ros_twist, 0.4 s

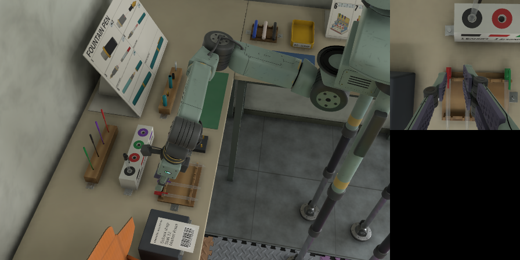R 603 417 854, 29 7 -95, 21 -98 -1, 26. Camera 273 958 1865, 24 -58 -78, -93 -38 0

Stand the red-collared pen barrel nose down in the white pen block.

twist: {linear: {x: -0.042, y: 0.011, z: -0.008}, angular: {x: -0.16, y: 0.68, z: -0.03}}
gripper: {position: 0.026}
